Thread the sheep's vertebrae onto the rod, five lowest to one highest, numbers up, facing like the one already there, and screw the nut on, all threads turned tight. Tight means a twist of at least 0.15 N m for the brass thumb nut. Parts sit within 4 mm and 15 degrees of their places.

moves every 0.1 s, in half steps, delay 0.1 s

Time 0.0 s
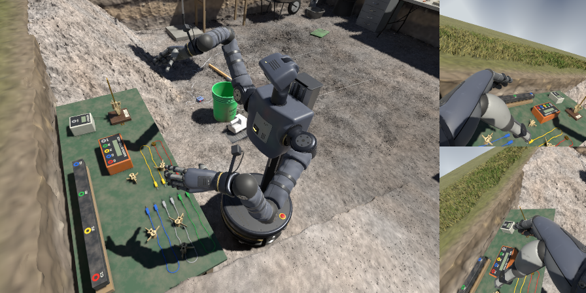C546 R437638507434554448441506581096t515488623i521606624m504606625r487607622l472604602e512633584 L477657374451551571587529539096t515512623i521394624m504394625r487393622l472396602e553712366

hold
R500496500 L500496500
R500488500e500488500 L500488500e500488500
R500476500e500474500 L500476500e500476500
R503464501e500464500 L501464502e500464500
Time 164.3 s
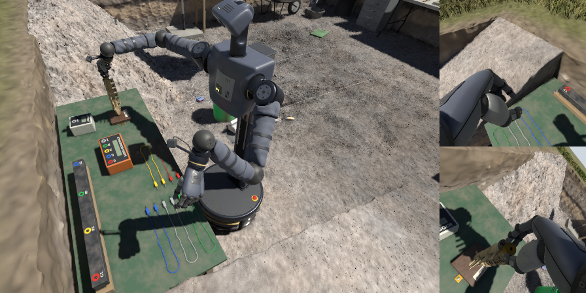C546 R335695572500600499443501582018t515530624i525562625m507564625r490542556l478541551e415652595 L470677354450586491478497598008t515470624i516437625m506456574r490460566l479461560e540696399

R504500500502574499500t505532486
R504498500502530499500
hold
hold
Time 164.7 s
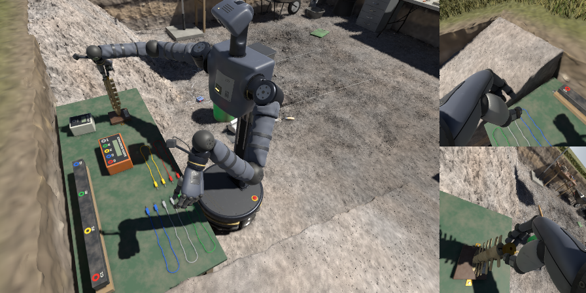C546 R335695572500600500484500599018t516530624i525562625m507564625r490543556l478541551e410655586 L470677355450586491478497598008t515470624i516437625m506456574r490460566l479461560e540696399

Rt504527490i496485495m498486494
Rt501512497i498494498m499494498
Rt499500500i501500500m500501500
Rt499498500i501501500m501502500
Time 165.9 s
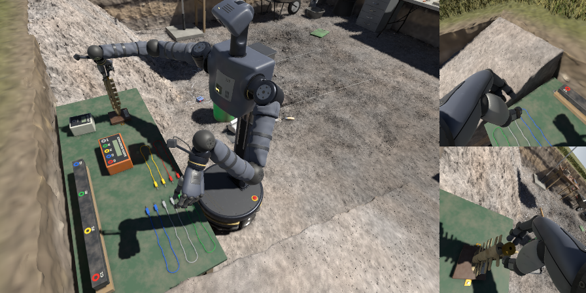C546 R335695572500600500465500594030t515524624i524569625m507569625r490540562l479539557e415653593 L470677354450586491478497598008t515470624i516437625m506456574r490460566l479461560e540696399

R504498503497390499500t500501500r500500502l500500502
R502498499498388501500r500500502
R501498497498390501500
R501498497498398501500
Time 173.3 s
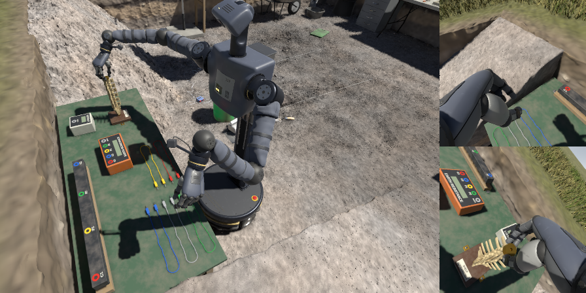C546 R336695572500600500450500413021t515528624i524564626m506565625r490540566l478539559e423646604 L470677355450586491478497598008t515470624i516437625m506456574r490460566l479461560e540696399

Rt502523492
R500500500500502500500i498487496m500488495r500500497l501501497
R500500500502526499500r500500497
R498500501502560499500l500500498
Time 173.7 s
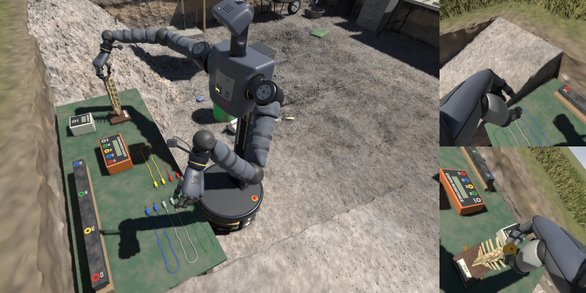C546 R336695573500600500450500413019t516530624i524563625m506565625r490540562l479540556e423646604 L470677355450586491478497598008t515470624i516437625m506456574r490460566l479461560e540696399

R501500502500578500500t502523492i498488496r500500497l500500498
R501500502499580503500t502524491i498487495m499488495l500500498
R501500502500578500500t503526490i498486495m499486495r500501497l500501498e521484519
R501500502500576500500t503530488i497484494m499484494l500501498
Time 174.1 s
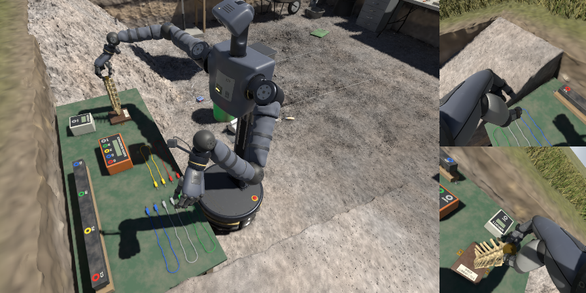C546 R336695572500600500415500448019t515530624i524562625m507564625r490540559l479540554e430639611 L470677354450586491478497598008t515470624i516437625m506456574r490460566l479461560e540696399

R501500502500580500500t504531487i497483494m499483493
R501500502500582500500r499501499l500501499
R501500502500590500500l500501499
R501500502500600500500r500501499
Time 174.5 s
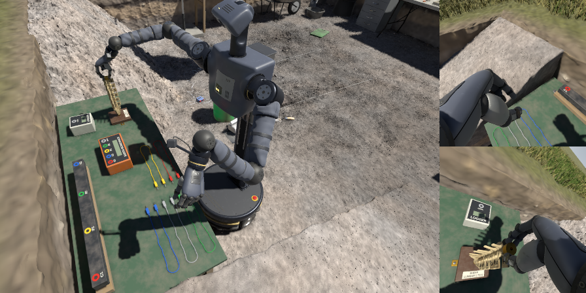C546 R335695572500600500401500511018t516531624i525562625m507565625r490541557l478542552e429641610 L470677354450586491478497598008t515470624i516437625m506456574r490460566l479461560e540696399

R501500502500608500500
R501500502499612498500i496483493r500502499
R502500504499612498500e437552418
R504500503501610497500t502524491i496487495m499487494
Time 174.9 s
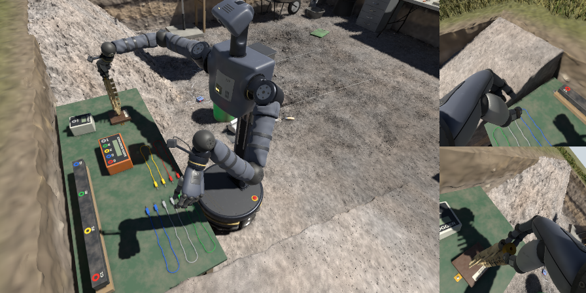C546 R335695572500600499431500572018t516531624i525562625m507564625r490542556l478542551e420649601 L470677354450586491478497598008t515470624i516437625m506456574r490460566l479461560e540696399

R505498502502586499500t502526490
R505498502502542499500t501523492i497488496m499489496
Rt501526490i498486495m499487495
Rt502529488i498484494m499486494
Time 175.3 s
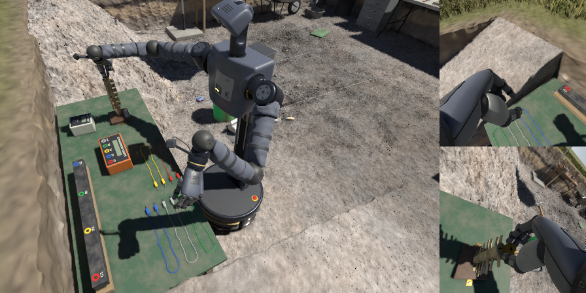C546 R335695572500600500484500599019t517530624i524563625m506564625r490543556l478542551e410656586 L470677354450586491478497598008t515470624i516437625m506456574r490460566l479461560e540696399

R505500502t502532486i497482493m499484493
Rt500517495i498491497m500492497
Rt500499500i499500500m501500500
Rt500498500i499502500m500502500
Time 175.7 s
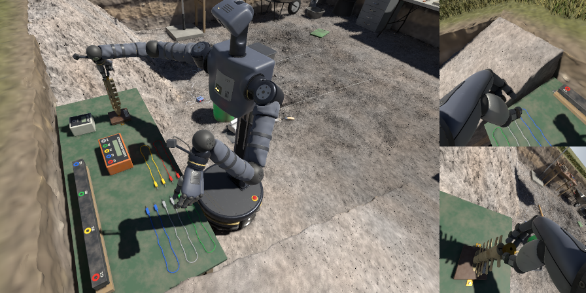C546 R335695572500600500484500599019t517530624i524563625m506564625r490543556l478542551e410656586 L470677355450586491478497598008t515470624i516437625m506456574r490460566l479461560e540696399

Rt499497500i500503500m500503500
Rt499497500i500503500m500504500
R500500500500500500500t499497500i500503500
R500500500
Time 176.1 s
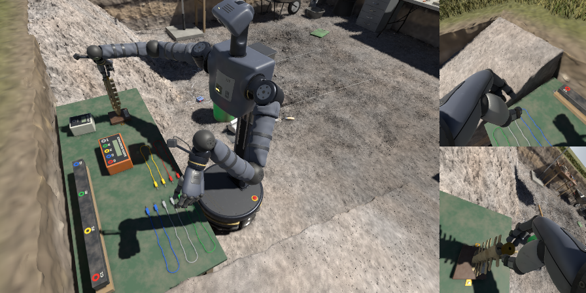C546 R336695573500600500483500599027t517526624i524567626m506568625r490543556l478542551e411656586 L470677355450586491478497598008t515470624i516437625m506456574r490460566l479461560e540696399

Rt499499500r500499502l500500503
R500498500500474500500r500498506l501498505
R500498500500432500500t498500500r500498504l501497504
R501498502500402500500r500498506l500498504
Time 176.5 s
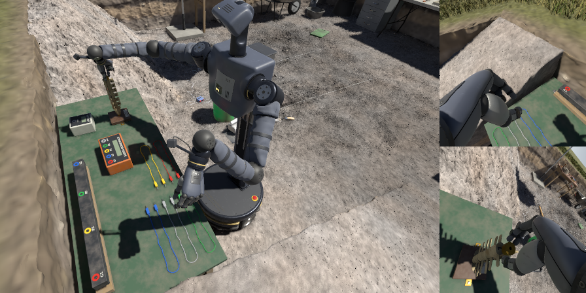C546 R335695572500600500477500597029t516524624i524569626m506569626r490542558l478541554e411655588 L470677354450586491478497598008t515470624i516437625m506456574r490460566l479461560e540696399

R504498503500390500500r500499505l500499504
R503500501499388498500
R501500497499388498500r500500502
R499498498498396501500
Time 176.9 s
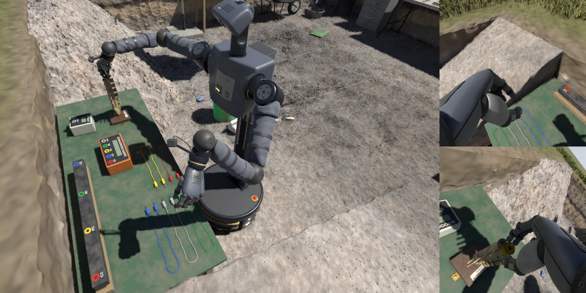C546 R336695573501600501411501545029t515524624i524569626m506569626r490540565l478539559e426643608 L470677355450586491478497598008t515470624i516437625m506456574r490460566l479461560e540696399

R500498500498408501500r500500501
R500500500498414501500
R498498501498420501500
R496498502498424501500
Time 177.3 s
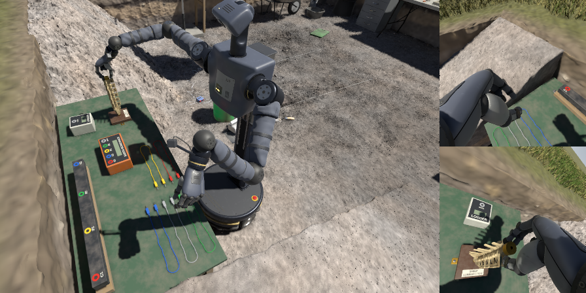C546 R336695572501600501401501486030t515524624i524569626m506569626r490540566l478539559e431638612 L470677355450586491478497598008t515470624i516437625m506456574r490460566l479461560e540696399

R498498501498424501500
R500500500498420501500
R500500500498416501500
R499500498498426501500
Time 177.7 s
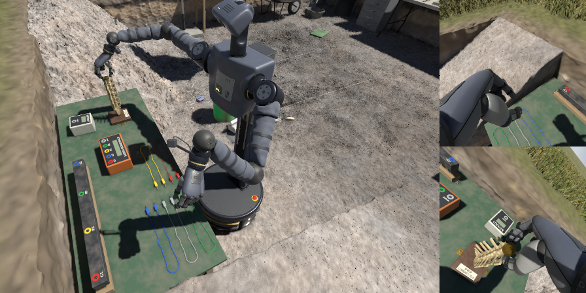C546 R336695573500600501424501435030t515524624i524569626m506569626r490540566l478539559e428641610 L470677355450586491478497598008t515470624i516437625m506456574r490460566l479461560e540696399

R501500497500458500500
hold
hold
Rt500505500i500494500m500494500
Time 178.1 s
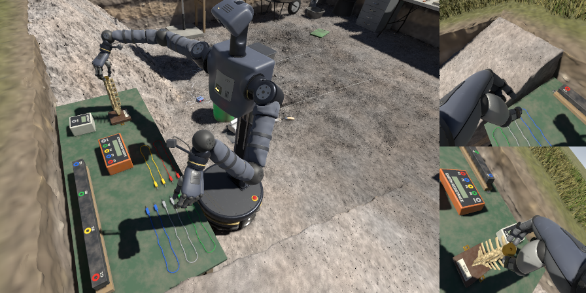C546 R335695573500600500450500413030t515524624i524569626m506569626r490540566l478539559e423647604 L470677355450586491478497598008t515470624i516437625m506456574r490460566l479461560e540696399

hold
Rt500505500i500494500m500494500
Rt500499500i500494500m500500499
Rt501510497i499495498m500495497r500500499
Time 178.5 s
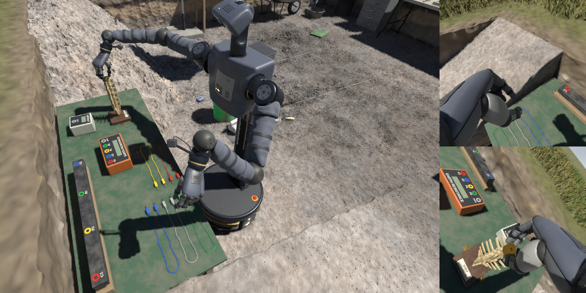C546 R336695572500600500450500413022t515527625i524563626m506565626r490540566l478539559e423647604 L470677355450586491478497598008t515470624i516437625m506456574r490460566l479461560e540696399

Rt502523492i498490496m499489495r500500497l501501498
Rt503528490i497488495m499486495
Rt502523492i498489496m499488495r500500497l501500497
R498500501500514500500t502525491i498488496m500486495r500500497l500500498
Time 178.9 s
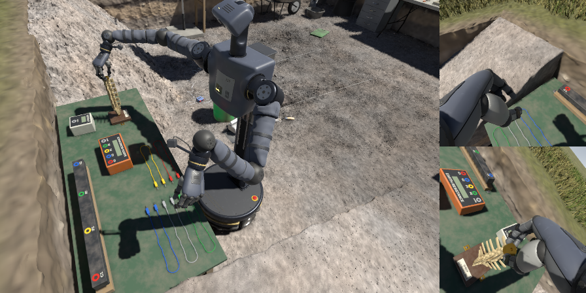C546 R336695572500600500450500413018t516530624i524562625m506564625r490540563l479540557e423647604 L470677355450586491478497598008t515470624i516437625m506456574r490460566l479461560e540696399

R498500501500548500500t502528489i498486495m500485494r500500497l500500498
R499500503500576500500t502532487i497485494m499484493r500500497l500500498
R499500503501582502500r500500497l500501498e538468535
R499500503501578502500t503531487l500501498
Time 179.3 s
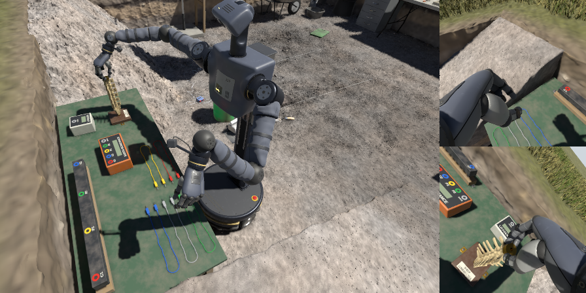C546 R336695572501600500421501438018t515530624i524561625m506564625r490540560l479540554e429640611 L470677354450586491478497598008t515470624i516437625m506456574r490460566l479461560e540696399

R499500503500578500500r500501498l500501498
R500500504500578500500t503528488i497487495m500485493l500501498
R500500504500578500500t502521492i498490496m500488495r500501498l500501498
R500500504500584500500t502524491i498488496m500486494r499501499
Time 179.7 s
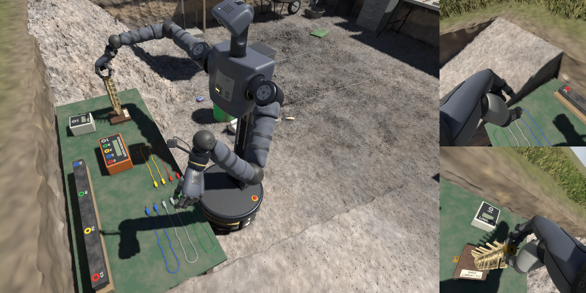C546 R336695572500600500401500483017t515531624i524561625m505565625r490541558l478541552e431639612 L470677354450586491478497598008t515470624i516437625m506456574r490460566l479461560e540696399

R500500504500596500500t503527489i498486495m500484493r499501499
R501500506500604500500t503530487i497485494m500482492r499502499
R503500505500608500500t504530487e442550442
R504500504502588499500
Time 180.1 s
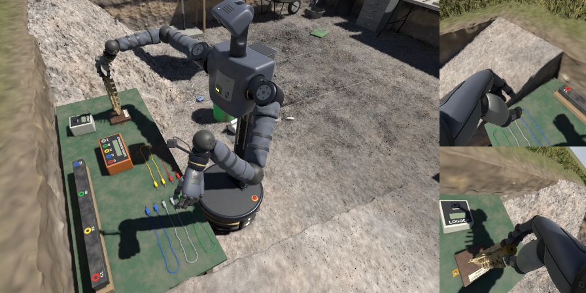C546 R335695572500600499417500556017t513531624i525561625m507565625r490543556l478542551e422648603 L470677354450586491478497598008t515470624i516437625m506456574r490460566l479461560e540696399

R504498504501548497500
hold
Rt509530487i497487495m498480491
hold
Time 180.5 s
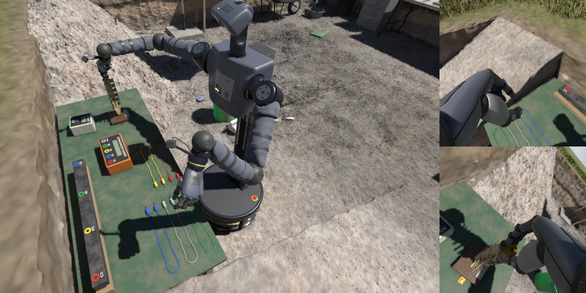C546 R335695572500600500438500579017t511531623i524560624m508566626r490543556l478542551e418651598 L470677354450586491478497598008t515470624i516437625m506456574r490460566l479461560e540696399

Rt506518495i498493498m498489496
Rt500502500i500499500m499499500
Rt500499500i500501500m500501500
R507500505t500498500i499502500m501503500
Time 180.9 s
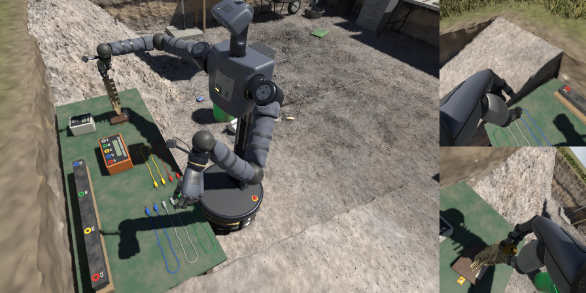C546 R335695572500600500439500579021t511529624i526562625m507567626r490543556l478542551e418651598 L470677354450586491478497598008t515470624i516437625m506456574r490460566l479461560e540696399

Rt500497499i499503499m500504499
Rt500495500i499505500m500505500r500499502l500499501
Rt502495500i499506500m499502500r500498504l500498504
Rt503497501i499505500m499500500r501497505l501497504 L502500499
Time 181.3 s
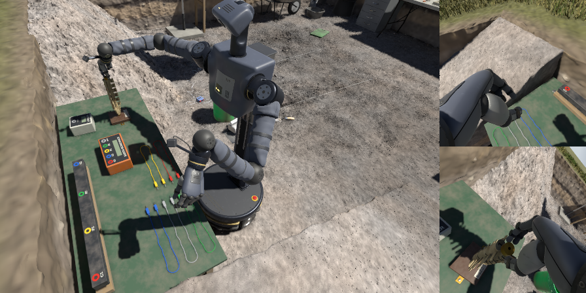C546 R336695573500600500439501579031t511524624i524568625m507572626r490542558l478541552e418650599 L470677355450586491478497598008t515470624i516437625m506456574r490460566l479461560e540696399

R499496498t503493501i499508500m499505500r500499506l501499505
R499488498i500506500
R499478498r500501503l500501503
R501468502r500500502l500500502 L500500500
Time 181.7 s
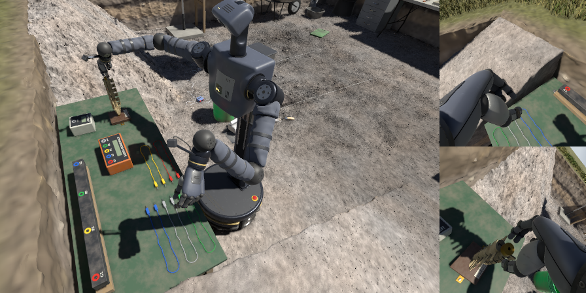C546 R335693572501600500439501579043t514518625i524575625m507576626r490541563l478539557e418650598 L470677355450586491478497598008t515470624i516437625m506456574r490460566l479461560e540696399

R513460507t501500500r500500502
R535456521
R560460535l501500501
R581468547
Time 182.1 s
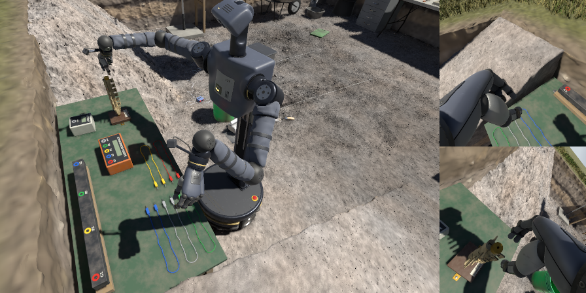C546 R342684576500600500439500579044t515517625i524576625m506576626r490541566l478539559e423645604 L470677354450586491478497598008t515470624i516437625m506456574r490460566l479461560e540696399

R588478550500500500500
R581486547r500499500 L500500500
R568490538
R553494530
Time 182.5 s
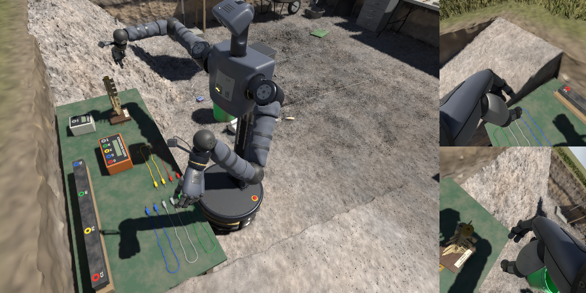C546 R359680586500600500439500579044t515517625i524576625m506576626r490540566l479539560e439633617 L470677355450586491478497598008t515470624i516437625m506456574r490460566l479461560e540696399

R534496519
R515498508e515498508
R504500503
hold
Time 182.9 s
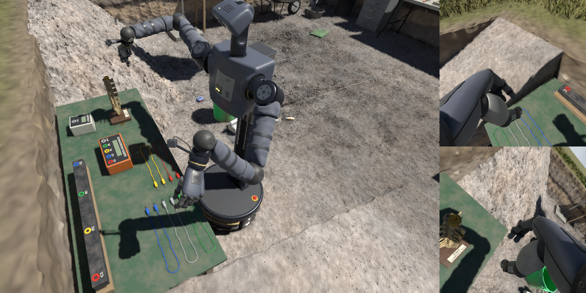C546 R364680589500600500439500579044t515517625i524576625m506577626r490540566l479539560e444630619 L470677355450586491478497598008t515470624i516437625m506456574r490460566l479461560e540696399

hold
hold
R487502493500494500500t500502500i500498500m500498500
R471504483500486500500t500505499m500497499
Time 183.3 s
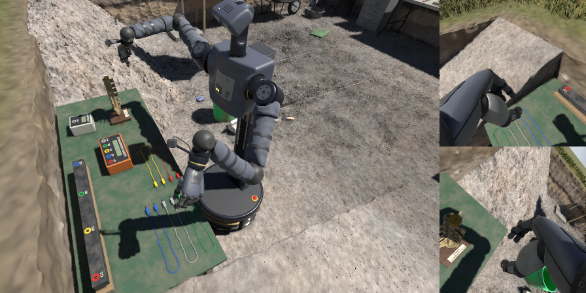C546 R363680588500600500437500578043t515518625i524576625m506576626r490540566l479539560e443631619 L470677355450586491478497598008t515470624i516437625m506456574r490460566l479461560e540696399

R454506474500480500500t500501500m500498500
R442510469500474500500
R431514461500468500500t500499500
R425516457501466502500
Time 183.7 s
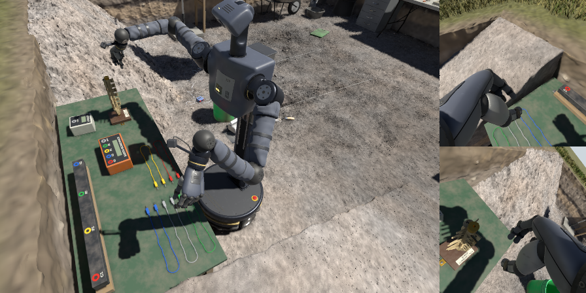C546 R351682582501600500424501565040t515519624i524574625m506574626r490540566l479539560e435636614 L470677355450586491478497598008t515470624i516437625m506456574r490460566l479461560e540696399

R428520460501468502500
R438520466501470502500m500499500
R453524472500474500500t500505499i500498500m500497499
R465528479499480503500t500503500i500497500m500497500
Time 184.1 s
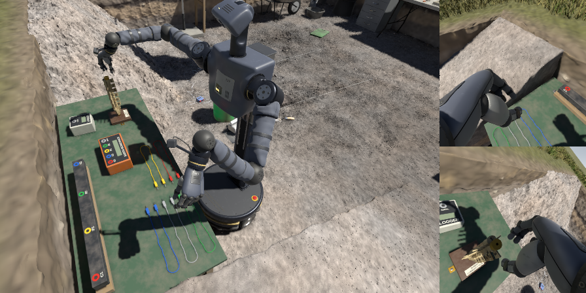C546 R338687574501600500411501546038t515521624i524574625m506573625r490540566l479539560e426643608 L470677355450586491478497598008t515470624i516437625m506456574r490460566l479461560e540696399

R481532489499488503500t500505500m500497500
R495534498t501512498i499494499m500494498r500501498l500500498
R500528500t500501500i500499500m500499500r500501500l500499500
R500520500t500508498i499495499m500495499r500500499l500500499
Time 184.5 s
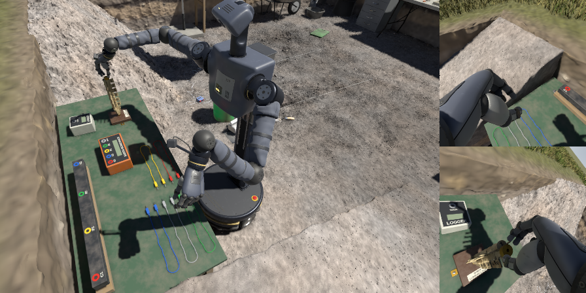C546 R335693573500600500409500541024t516529623i523569625m506568624r490541565l479539559e425644607 L470677355450586491478497598008t515470624i516437625m506456574r490460566l479461560e540696399

R500512500t500506499r500500497l500500498
Rt500505499i500497500l501500497
Rt500496501i501503501m500503501r500500502l500500502
Ri501500501
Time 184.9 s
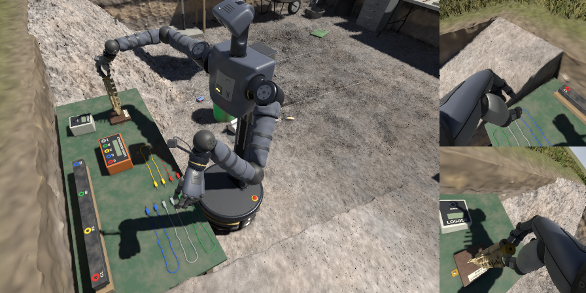C546 R335695572500600500409500542024t515528623i523567625m506566624r490540563l479539557e425644607 L470677354450586491478497598008t515470624i516437625m506456574r490460566l479461560e540696399

Ri500497501m500502501
hold
Ri500495500
Ri500494500
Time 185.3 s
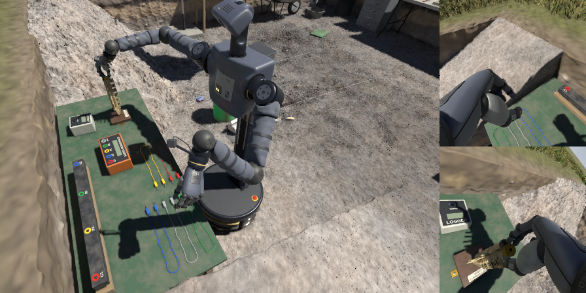C546 R335695573500600500409500542026t515525624i523564626m506568625r490540566l478539560e425644607 L470677355450586491478497598008t515470624i516437625m506456574r490460566l479461560e540696399

Ri500498499
Rt501513497i499493497m500494498r500500499l501500499
Rt502524493i498488495m499489496r500500497l501500497
Rt502520495i498490497m499492497
Rt502514496i498491497m500497499r500500497l501500497
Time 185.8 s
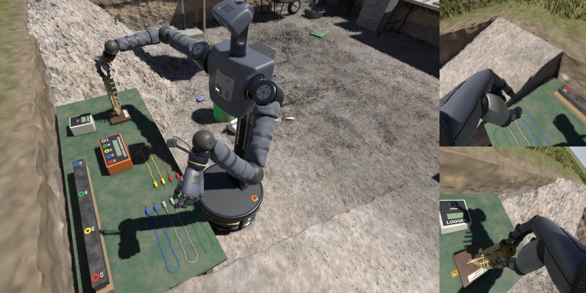C546 R335695573500600500409500542019t515528624i524562625m506563624r490540564l479539558e425644607 L470677355450586491478497598008t515470624i516437625m506456574r490460566l479461560e540696399

Rt502517495i498489496m500495498r500500497l501500497
Rt503521493i498487495m500494497
Rr500500497l500500498
Rt503522493i498486496m500492498l500500498
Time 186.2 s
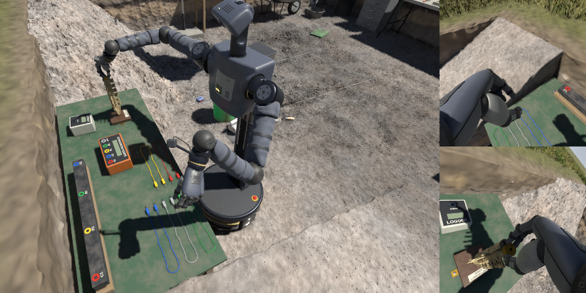C546 R335695572500600500409500542019t515528624i523562625m506563623r490540560l479539554e425644607 L470677355450586491478497598008t515470624i516437625m506456574r490460566l479461560e540696399

Rr500501497l500501498
R501498502
R501498502
Rr499501499l500501499
R501498502
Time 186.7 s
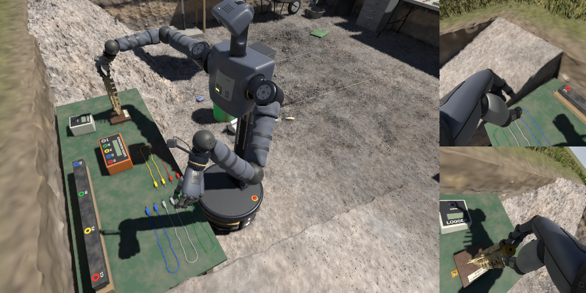C546 R335695573500600500409500542019t515528624i524561626m506562624r490541557l479541552e426644607 L470677354450586491478497598008t515470624i516437625m506456574r490460566l479461560e540696399

hold
Rr500501499l500501499
R501498502500510500500
R501498502500530500500
R501498502500542500500t503526491i497485494m499491496r500501499
R501498502500546500500t505529489i497484493m499489495
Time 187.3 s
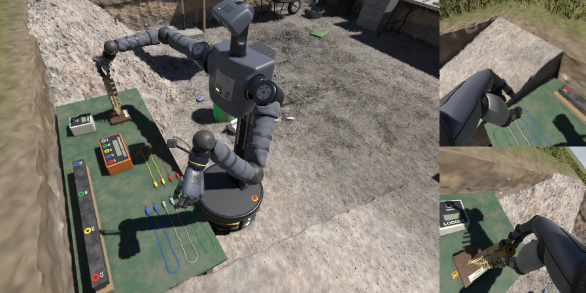C546 R335695573500600500416500554019t513528624i524561626m506563625r490542556l478542551e423647604 L470677354450586491478497598008t515470624i516437625m506456574r490460566l479461560e540696399

R501498502500538500500t507532487i497483493m499487494
Rt509532487
Rt511532488
R502498504500502500500m500487494
